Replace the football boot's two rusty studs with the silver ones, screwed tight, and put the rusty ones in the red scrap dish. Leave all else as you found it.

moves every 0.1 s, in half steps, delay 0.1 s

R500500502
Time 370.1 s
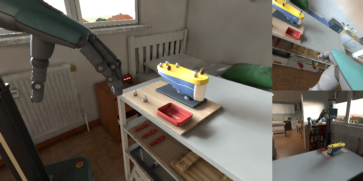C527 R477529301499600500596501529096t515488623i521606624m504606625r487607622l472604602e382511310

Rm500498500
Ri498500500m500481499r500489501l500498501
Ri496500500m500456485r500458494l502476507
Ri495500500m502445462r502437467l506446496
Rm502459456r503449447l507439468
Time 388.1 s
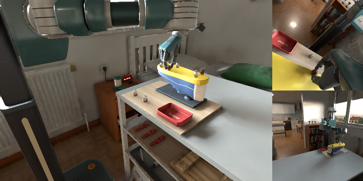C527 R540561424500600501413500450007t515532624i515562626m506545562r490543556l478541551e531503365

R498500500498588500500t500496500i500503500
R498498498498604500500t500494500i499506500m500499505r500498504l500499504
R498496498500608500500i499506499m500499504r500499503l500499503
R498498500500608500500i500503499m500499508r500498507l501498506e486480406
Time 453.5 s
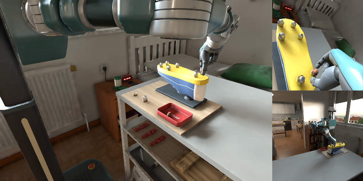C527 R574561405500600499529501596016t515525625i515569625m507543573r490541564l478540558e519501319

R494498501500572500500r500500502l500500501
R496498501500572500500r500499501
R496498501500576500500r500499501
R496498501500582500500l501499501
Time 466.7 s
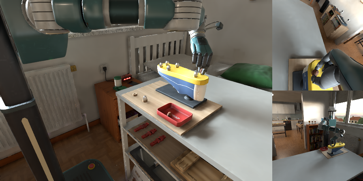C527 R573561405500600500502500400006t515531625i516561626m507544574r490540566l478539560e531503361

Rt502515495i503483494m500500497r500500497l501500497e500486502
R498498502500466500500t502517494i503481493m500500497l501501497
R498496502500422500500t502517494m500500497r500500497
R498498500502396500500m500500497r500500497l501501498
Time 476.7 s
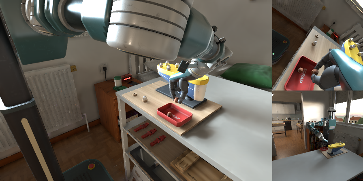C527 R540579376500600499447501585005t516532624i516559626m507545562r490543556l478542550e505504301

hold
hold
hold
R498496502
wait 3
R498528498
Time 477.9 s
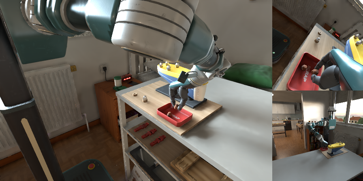C527 R541588376500600499446501584005t516532624i516559626m507545562r490543556l478542550e507505304

R496522499t501512496i502487495
R496512499t500504499i500495499
R498504500500498500500t500499500i500501500
R498498502500496500500t500499500
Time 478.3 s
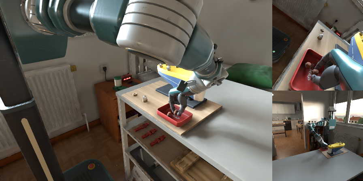C527 R541594376500600500446501584006t516532624i516560626m507545562r490543556l478542550e508506305

Rt500498500i500502500
Rt500498500i500502500
Rt500495500i499507500m500500502r500499502l500499501
Rt499500500i500501500m500497504r500497503l501497503
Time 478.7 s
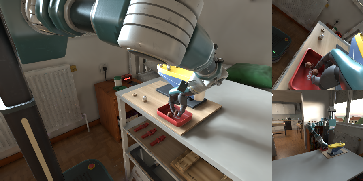C527 R541594376500600500445500583009t516529624i516562626m507545562r490543556l478542550e509506305

R498482500t499496500i499505500m500499504r500498506l500499504
R498460502t499496500i499505499m499499507r500499504l501498504
R486444512i499505499r500500503l501499505
R469440529500498500500r500501504
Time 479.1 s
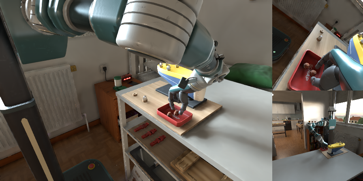C527 R541590376500600500445500584015t515526624i515568626m507544567r490540561l478540554e508505304

R453458549m500500502r500500504l500500503
R438486562500496500500m500500502r500500502
R433502568m500500502r500500502l500500501
R431506569500496502500m500500502
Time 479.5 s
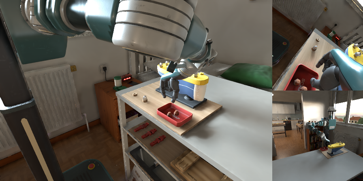C527 R532581385501600500444501583019t514523624i515571625m506543572r490540565l479539559e507504304

R431506569500496502500
R431506567502496500500e527508533
R439504560502496500500e525504531
R451502550
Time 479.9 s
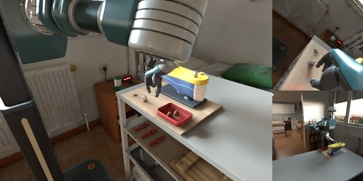C527 R517583400500600499441500581019t514523624i515571625m506543574r490540566l479539559e512507310

R468502531500498500500
R486500512
hold
hold
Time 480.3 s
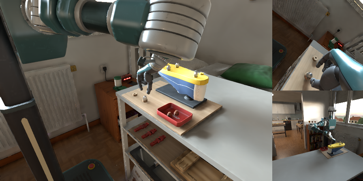C527 R510584408500600499440501580019t514523624i515571625m506543574r490540566l479539559e516508315

R500520500t501502500
R500540502500498500500i500499500
R500542502t501508499i501494499m500500499r500500499
R500534500t500504500i500496500m500500501r499500500
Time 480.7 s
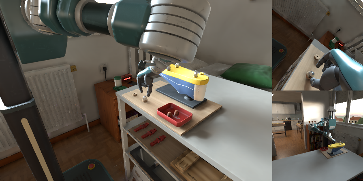C527 R511588407500600500439500580018t515524624i515571625m506543574r490540566l479539559e517510316

R498522500t500508500i500491500
R496510499t499503501i500491501r500500501
Rt499503500i500493500
Rt500502500i500499500
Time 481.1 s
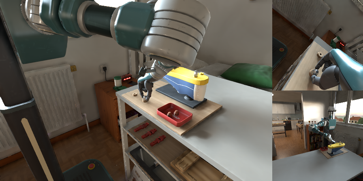C527 R511593407500600500439500579006t515532625i515563626m506543574r490540566l479539559e517511317

Rt501507498i501494498m500500499r500500499
Rt502514496i502488496m500500497r500500497l501501498
Rt502518494i503483494
Rt502516494m500500497r500500497l501500497
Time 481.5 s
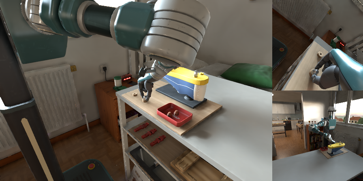C527 R511593407500600500439500579004t515533624i515561626m506543574r490540565l479539559e517511317

R498498502t502517494i503482493m500500497r500500497l500500498
R498490502m500500497r500500497l500500498
R496480501m500500497r500500497l500500498
R496468499500498500500
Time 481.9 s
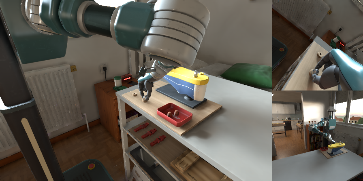C527 R511592408500600500439500579003t515534624i516561625m506544570r490540562l479540556e517511317

R498458500500494500500i503483494m500500497r500500497l500501498
R498440502500490500500
R498424502500486500500m500500497r500501497l500501498
R498412502500484500500
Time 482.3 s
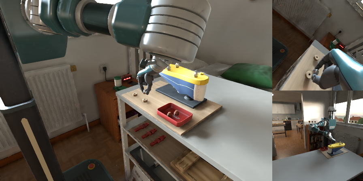C527 R511583407500600500436500577003t515534624i516561625m506544566r490540558l479540553e516509315

R502404500500484500500m500500497l500501498e502472500
R514402500500484500500m500501498r499501499
R531408499500484500500
R555426499498484500500
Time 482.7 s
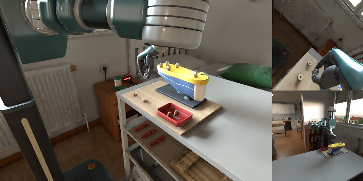C527 R513563408500600500427500569004t515534624i516561625m507544563r490541556l478541551e516503315

R577446499498484500500r500502499
R589470499500484500500
R596488498500484500500
R598496497498484500500e528496552
